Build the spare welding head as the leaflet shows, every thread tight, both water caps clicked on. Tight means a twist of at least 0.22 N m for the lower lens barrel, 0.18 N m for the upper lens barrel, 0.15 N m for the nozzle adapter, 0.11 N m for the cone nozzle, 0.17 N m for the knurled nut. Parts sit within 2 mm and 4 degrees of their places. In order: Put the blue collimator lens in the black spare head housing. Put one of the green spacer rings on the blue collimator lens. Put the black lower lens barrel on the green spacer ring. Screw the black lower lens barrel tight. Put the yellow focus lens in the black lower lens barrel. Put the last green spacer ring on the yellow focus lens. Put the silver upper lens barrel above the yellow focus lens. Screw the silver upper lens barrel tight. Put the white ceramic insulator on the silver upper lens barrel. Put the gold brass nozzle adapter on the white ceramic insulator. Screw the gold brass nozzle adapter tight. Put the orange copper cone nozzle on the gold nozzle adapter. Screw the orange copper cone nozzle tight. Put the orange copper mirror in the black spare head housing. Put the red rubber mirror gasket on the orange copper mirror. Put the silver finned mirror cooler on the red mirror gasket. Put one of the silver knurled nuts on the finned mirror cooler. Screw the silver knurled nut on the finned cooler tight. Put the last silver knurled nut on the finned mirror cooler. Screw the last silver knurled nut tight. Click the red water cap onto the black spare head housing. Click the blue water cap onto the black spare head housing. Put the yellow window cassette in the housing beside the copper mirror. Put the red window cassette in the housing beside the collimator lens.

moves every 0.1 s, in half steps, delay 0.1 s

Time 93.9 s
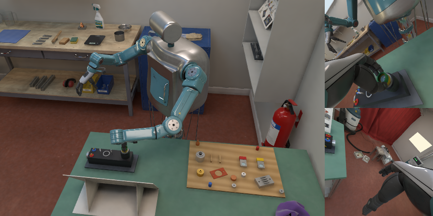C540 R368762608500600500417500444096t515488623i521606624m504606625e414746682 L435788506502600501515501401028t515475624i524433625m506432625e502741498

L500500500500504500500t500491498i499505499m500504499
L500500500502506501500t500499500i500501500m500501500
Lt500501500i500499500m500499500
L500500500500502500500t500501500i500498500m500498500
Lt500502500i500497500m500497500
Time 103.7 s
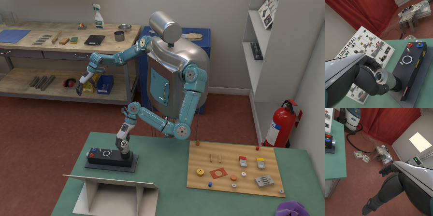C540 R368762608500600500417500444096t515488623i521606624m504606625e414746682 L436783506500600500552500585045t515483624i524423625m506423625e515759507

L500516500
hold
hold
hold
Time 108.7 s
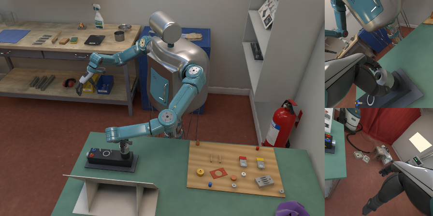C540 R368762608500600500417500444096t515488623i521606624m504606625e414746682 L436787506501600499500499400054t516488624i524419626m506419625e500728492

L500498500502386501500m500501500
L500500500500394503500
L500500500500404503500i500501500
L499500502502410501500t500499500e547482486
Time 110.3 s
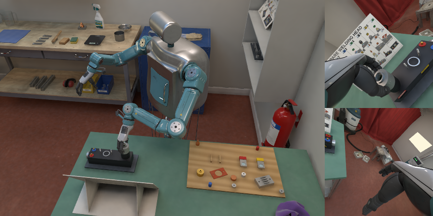C540 R368762608500600500417500444096t515488623i521606624m504606625e414746682 L435786506499600501521499598054t515488624i524419626m507419625e507746498

L501500498500410497500e411390494
L502496494500410497500e423408508
L500494497498444499500
L500498500500480500500e484486505
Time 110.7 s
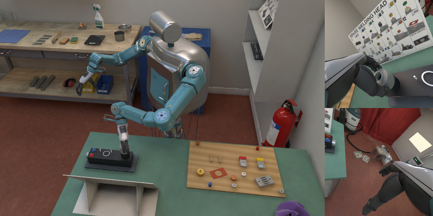C540 R368762608500600500417500444096t515488623i521606624m504606625e414746682 L435787506500600500460500592054t515488624i524419626m507419625e490729499

hold
hold
L500500500501504498500t500496500i500504500m500504500
L502500501500512500500t500495500i500505500m500505500e503488492
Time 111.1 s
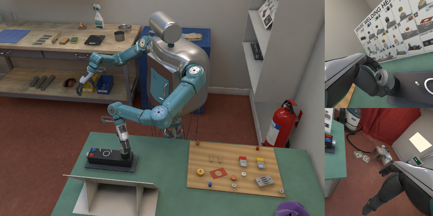C540 R368762608500600500417500444096t515488623i521606624m504606625e414746682 L435786506500600500452500588054t516488624i524419626m507419625e488727500

L502500501500538500500t499500500i500506500m500505500
L501500498500566500500t499501500i500506500m500505500
L501500498500588500500t499496500i499503500m500501500e547472456
L500500500500600500500t500485498i499506499m500504499
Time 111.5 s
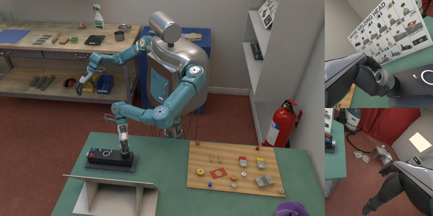C540 R368762608500600500417500444096t515488623i521606624m504606625e414746682 L436786506500600500477500597049t516488624i524424626m506424625e492724496

L500500503500604500500t502475496i499510498m500507498
L500500503502604501500t502474495i499512497m500509497e574468454
L500500500503604500500t502475495i499515497m500512497
L500500500501604498500
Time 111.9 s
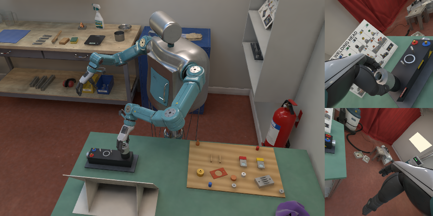C540 R368762608500600500417500444096t515488623i521606624m504606625e414746682 L436786506500600500550500587045t516484624i524424626m506424625e505718486

L500500500500604500500e569466473
L502500501502602501500i498515497
L502500501503590500500
L503500502503578500500
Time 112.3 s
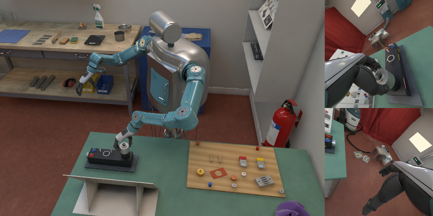C540 R368762608500600500417500444096t515488623i521606624m504606625e414746682 L435786506500600499596500528045t516484624i525424626m507424625e519711480

L503500502503570500500e490450500
L503500502501558498500
L503500500500548500500
L501500498501544498500e500514500
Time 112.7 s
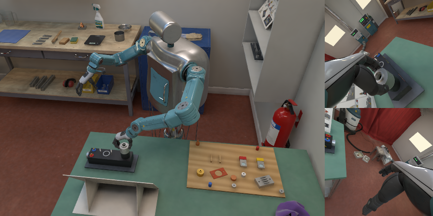C540 R368762608500600500417500444096t515488623i521606624m504606625e414746682 L435786506500600500597500476045t515483624i524424626m507424625e518702480

L501500498501544498500
L503500500501554498500e509568502
L503500500500570497500e493574509
L503500500501582498500
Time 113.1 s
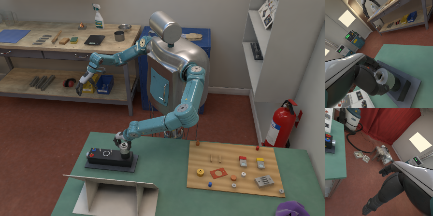C540 R368762608500600500417500444096t515488623i521606624m504606625e414746682 L435786506499600499583500444045t516483624i524424626m507424625e518709480

L503500500501594498500
L503500500501602498500
L503500500501604498500e403512546
L504500498500606497500
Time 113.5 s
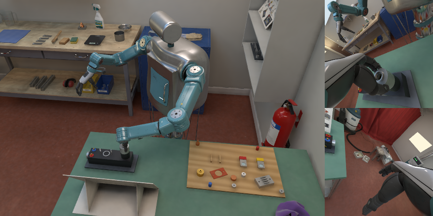C540 R368762608500600500417500444096t515488623i521606624m504606625e414746682 L435787506499600500530500405045t516483624i524423626m507424625e507719486

L504500498498606499500
L503500500498598499500t504476495i498516497m499513496e410494567
L503500500498562499500
hold
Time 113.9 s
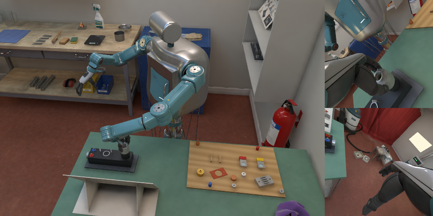C540 R368762608500600500417500444096t515488623i521606624m504606625e414746682 L435787506499600501456500410045t514483624i524424626m506424625e487719498

hold
hold
L500500500500500500500
hold
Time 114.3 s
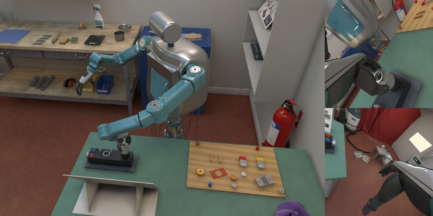C540 R368762608500600500417500444096t515488623i521606624m504606625e414746682 L435787506500600500447500415044t515484624i524424626m505425625e484718501

hold
hold
L500500500500500500500
hold
hold
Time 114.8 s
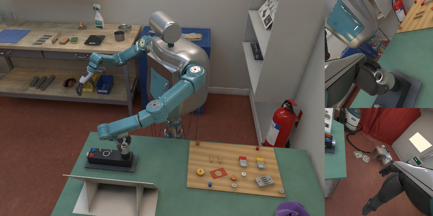C540 R368762608500600500417500444096t515488623i521606624m504606625e414746682 L435787506500600500447500415044t516484625i524424626m505425625e484719501

hold
Lt503477495i499515497m501511497
L501500498500494500500t501489499i499507499m500505499
L502500497500490500500t500501500i500499500m499500500
L502500497500484500500m499499500
L501500498500474500500t501501500i500498500m500499500
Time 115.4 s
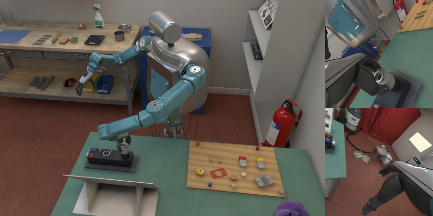C540 R368762608500600500417500444096t515488623i521606624m504606625e414746682 L435786506500600500449500414046t515485625i524423626m505424625e484719500

L498500499500446500500t501502500i500498500m500499500
L497500500500418500500t501503500i500497500m500498500
L500500500500400500500t501503500i500497500m500497500e595494437
L500500500502390501500m500498499
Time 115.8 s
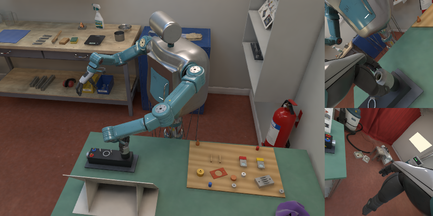C540 R368762608500600500417500444096t515488623i521606624m504606625e414746682 L435787506501600499483499401052t515487625i524420626m505421626e493719493

L499498502502386501500e606482448
L499498502500388503500
L499496502502406504500m500501500e565460472
L499496504503426502500
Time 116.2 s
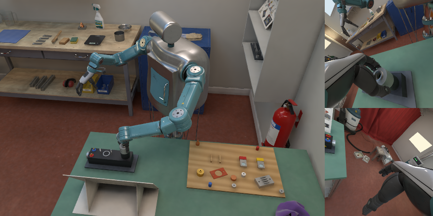C540 R368762608500600500417500444096t515488623i521606624m504606625e414746682 L436787505502600498559498419056t516489625i524418626m505419625e513715482

L499498502502436501500
L499498502502440501500
L500498503502446501500t499499500e498454499
L502500504502450501500i500501500m501500501
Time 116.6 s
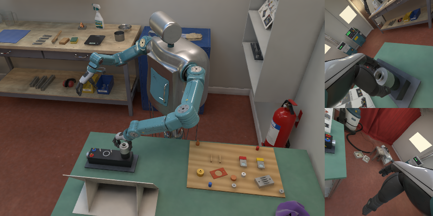C540 R368762608500600500417500444096t515488623i521606624m504606625e414746682 L435787506501600499591499458055t516489625i524418626m505419625e519707480

L500500503502452501500
L500500500500452500500t500499500m501500500
L498500499500440500500
L498500499500420500500e494542505
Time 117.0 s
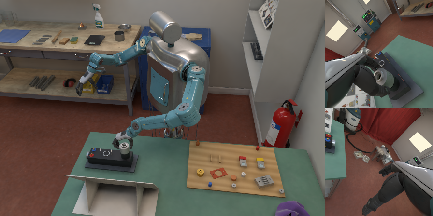C540 R368762608500600500417500444096t515488623i521606624m504606625e414746682 L436787506501600500600499492055t515488625i524419626m506419626e520706480

L498498499499404502500
L497498500499394502500e447534519
L497500500499388502500
L497500500498386499500
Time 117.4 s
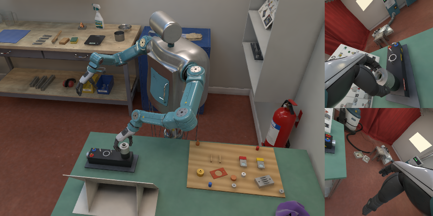C540 R368762608500600500417500444096t515488623i521606624m504606625e414746682 L436787506500600501583499555054t515488625i524419626m506419625e515714482

L500500500498386499500e414532545
L502500501498386499500
L500500503500388497500t500499500e424528555
L500504503501388496500e425502553
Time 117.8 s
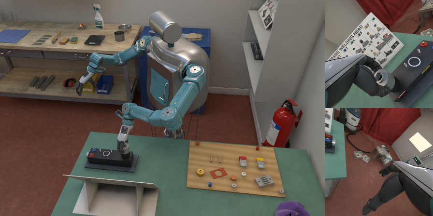C540 R368762608500600500417500444096t515488623i521606624m504606625e414746682 L435786506499600500515500599054t515488625i524419626m506419625e498721491

L500502503500404497500e436480544
L499498502498446499500
hold
L503500500
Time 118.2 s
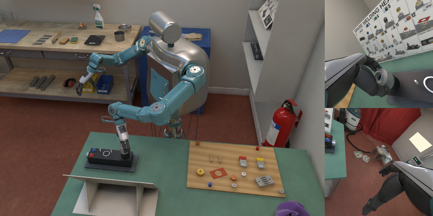C540 R368762608500600500417500444096t515488623i521606624m504606625e414746682 L435787506500600500453500588053t515487625i524419626m506419625e486720499

hold
L500500500500502500500t500496500i500504500m500504500
L500500500500504500500t500495500i500505500m500505500
L500500500500518500500i500505500
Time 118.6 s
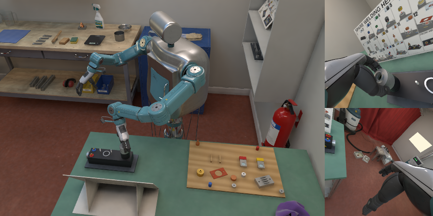C540 R368762608500600500417500444096t515488623i521606624m504606625e414746682 L435787506500600500453500588052t515487625i524420626m506420625e486720499

L500500500500548500500t499500500i500501500m501500500e519482479
L500500500500574500500t500492499i500504499m500503499
L500500500500592500500t501483497i499508498m500507498
L500500500500602500500t501475495i499512498m499511497e556466455
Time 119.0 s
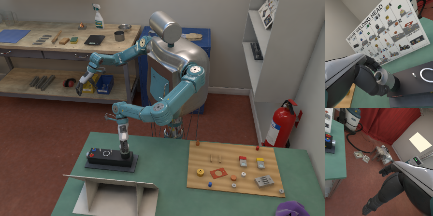C540 R368762608500600500417500444096t515488623i521606624m504606625e414746682 L435787506500600500482500598048t515485625i524422626m507422625e490717495

L500500500502604501500
L498498499502604501500t501476495i499513498m500512498
L500498500500604500500e576468461
L500500500500604500500
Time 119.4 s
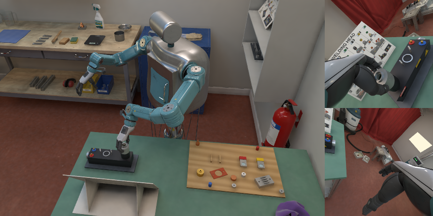C540 R368762608500600500417500444096t515488623i521606624m504606625e414746682 L435787506500600500555500584045t515483624i524423625m506424625e504711486

L500500500503604500500e564470476
L500500500503600500500
L502500501503592500500e514452495
L503502502503584500500
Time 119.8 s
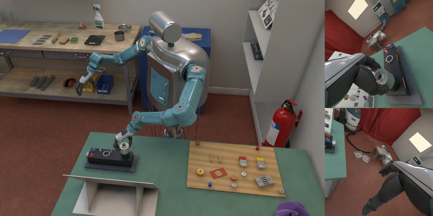C540 R368762608500600500417500444096t515488623i521606624m504606625e414746682 L435787506501600500597499523045t515483624i524423625m506424625e516705481

Re500502497 L500500503503564500500e458424518
L500500500502538501500
L501500498500522500500e468458518
L500500500498518499500
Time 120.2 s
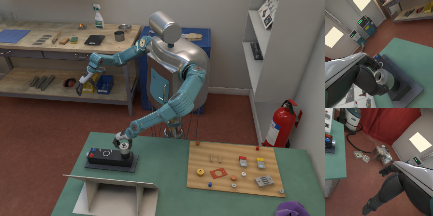C540 R368762608500600500417500444096t515488623i521606624m504606625e414747681 L435787506500600500597501475045t514483624i524423625m506424625e510691483

L500500500498518499500
L500498500501520498500t503476495m500512497
L500500500501520498500
L500500500500520500500e523544490
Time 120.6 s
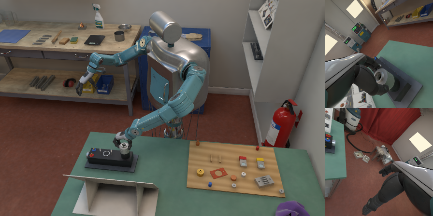C540 R368762608500600500417500444096t515488623i521606624m504606625e414747682 L435787506500600500593500462045t515483624i524423625m506424625e512695482

L500498500500520500500
L500498500500520500500e516538495
L500500500500530500500
L501500498498556499500e499562504
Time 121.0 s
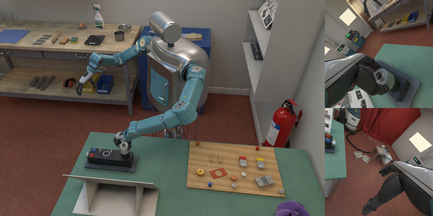C540 R368762608500600500417500444096t515488623i521606624m504606625e414747682 L435787506500600500586500449045t515483624i524423625m506424625e516704481

L501500498500578500500
L503500500500592500500
L503500500500602500500
L501500498500606500500e408514547
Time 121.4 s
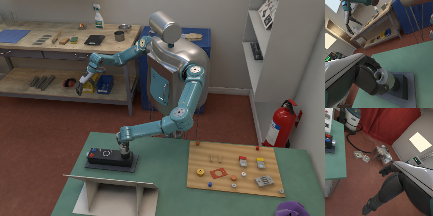C540 R368762608500600500417500444096t515488623i521606624m504606625e414747681 L435787506500600500550500413045t516483625i524423625m506424625e511715483

L501500498500606500500
L501500498498604499500
L503500500498600499500e410496570
L503498500498566499500
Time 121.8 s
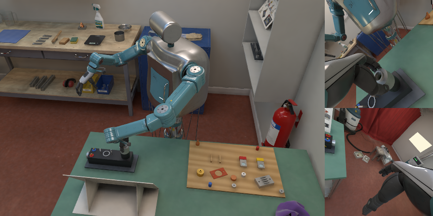C540 R368762608500600500417500444096t515488623i521606624m504606625e414747681 L435787506500600501475501403045t516483625i524423625m506424625e491718495

L501498498498526499500
hold
hold
L501498498500496500500t502481496i499511498m500510497
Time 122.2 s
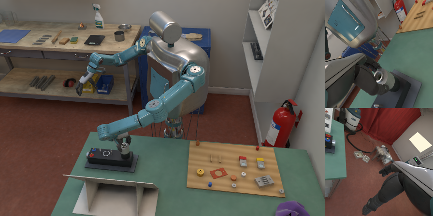C540 R368762608500600500417500444096t515488623i521606624m504606625e414747681 L435787506500600501448501415045t515483625i524423625m506424626e483718501

L501498498500492500500t501493499i500504500m500504499
L501498498500486500500t500501500i500499500m500499500
L501498498498476499500m500499500
L501500498497448500500t501501500i500498500m500498500
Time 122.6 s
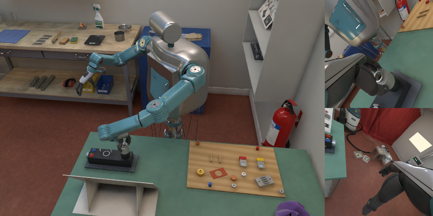C540 R368762608500600500417500444096t515488623i521606624m504606625e414747682 L435787506500600501452501412047t514485624i524423626m506423626e485718500

L500500500499420502500t501502500i500498500m500498500e574492441
L503500500502400501500t501503500i500496500m500497500
L501500498502390501500e601484439
L500500500502386501500i500499500
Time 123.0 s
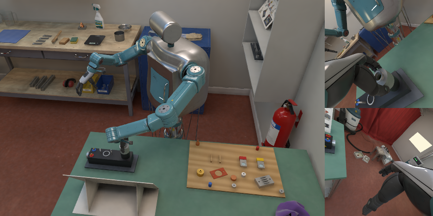C540 R368762608500600500417500444096t515488623i521606624m504606625e414747682 L436787506500600499502499400052t515487625i524420626m506420626e498716490

L499498502502390501500i500501500
L500498503502410501500e562466475
L499498502502430501500
L499500502500440503500t500499500e513450493
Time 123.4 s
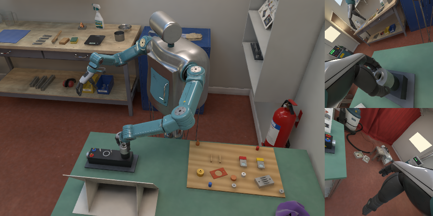C540 R368762608500600500417500444096t515488623i521606624m504606625e414747682 L436787506501600499571499429055t515488625i524419626m506419626e515711481

L500500500500442503500
L502498501502450501500e493448502
L503498502503456500500e496478502
L502500504501458498500e510512497
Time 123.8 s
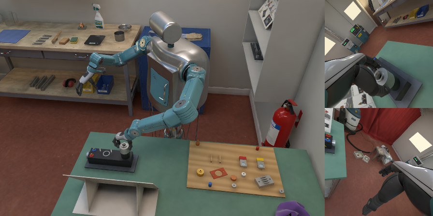C540 R368762608500600500417500444096t515488623i521606624m504606625e414747681 L435787506500600499593500464054t515488625i524419626m506419626e516700481

L500500500500458500500m500501500
L498500499500456500500
L498500499500440500500
L498500499500416500500
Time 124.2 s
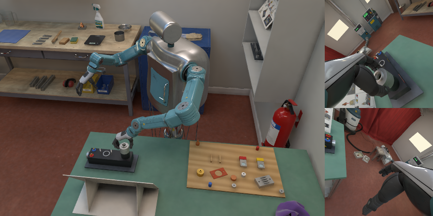C540 R368762608500600500417500444096t515488623i521606624m504606625e414747681 L436787506501600500600499494054t515488625i524419626m506419626e519704480

L498500499499400502500
L498498499499392502500e443536521
L497500500499388502500
L497500500498386499500e412532541
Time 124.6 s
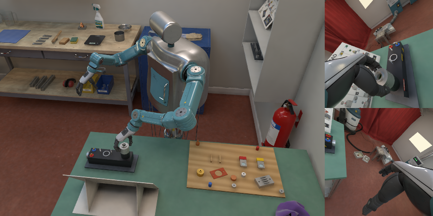C540 R368762608500600500417500444096t515488623i521606624m504606625e414747681 L436787506500600501581499558054t515488625i524419626m506419626e514714482

L502502501500386497500
L502500501498388499500e418532553
L502502501500388497500e424524555
L500502503500388497500e425496553
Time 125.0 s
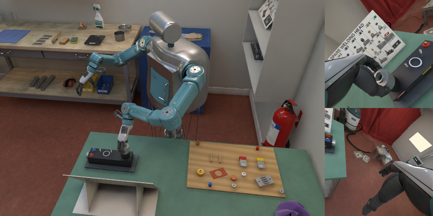C540 R368762608500600500417500444096t515488623i521606624m504606625e414747681 L435786506499600501511499599054t515488625i524419626m506419626e497721491

L500500503500412497500e440480542
L499498502498456499500
hold
hold
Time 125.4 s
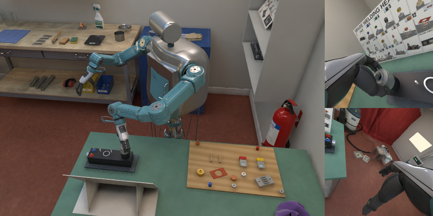C540 R368762608500600500417500444096t515488623i521606624m504606625e414747681 L435786506500600500453500588054t515488625i524419626m506419626e486719499

hold
L500500500500504500500t500495500i500505500m500506500
L500500500500512500500
L500500500500538500500t500495500i500505500m500506500
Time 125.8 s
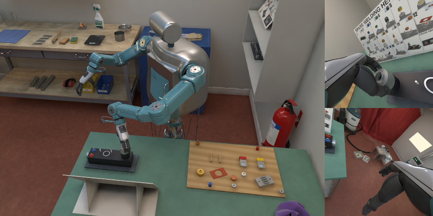C540 R368762608500600500417500444096t515488623i521606624m504606625e414747682 L435787506500600500453500589052t515487625i524420626m506420626e486719499

L500500500500566500500i499502500m500502499e528476471
L500500500500588500500t500487498i499506499m500506498
L500500500500600500500t501478496i499510498m500510497
L500500500500604500500t501475495i499512498m500512497e564470454
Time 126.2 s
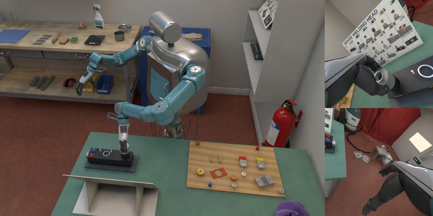C540 R368762608500600500417500444096t515488623i521606624m504606625e414747682 L435787506500600500495500600047t516485625i524423626m506423626e492715494

L500498500502604501500t501475495i499513498m500513497
L500498500503604500500e574468461
L500500500500604500500
L500500500500604500500e566466473
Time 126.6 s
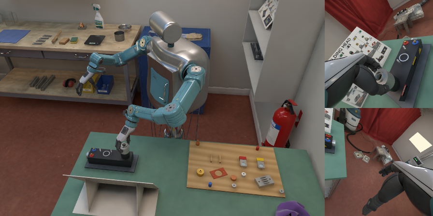C540 R368762608500600500417500444096t515488623i521606624m504606625e414747682 L435787506500600500566500575045t516483625i525424625m506424626e506709484

L502500501503602500500
L502500501503596500500
L503502502503588500500e488434506
L502500504503570500500
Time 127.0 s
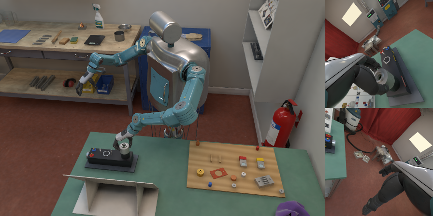C540 R368762608500600500417500444096t515488623i521606624m504606625e414747682 L435787506501600500599499510045t515483625i525423625m506423626e516702480

L500500500502542501500
L501500498500524500500e468462518
L501498498498518499500e491494505
L498500499498516499500t504477495m500514496
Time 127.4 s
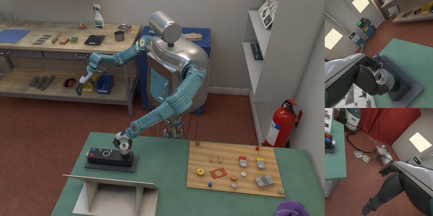C540 R368762608500600500417500444096t515488623i521606624m504606625e414747682 L435787506499600500596501473045t514483624i525423626m506423626e509689484

L500500500501518498500
L500498500501520498500
L500498500500520500500
L500498500500518500500e519540492
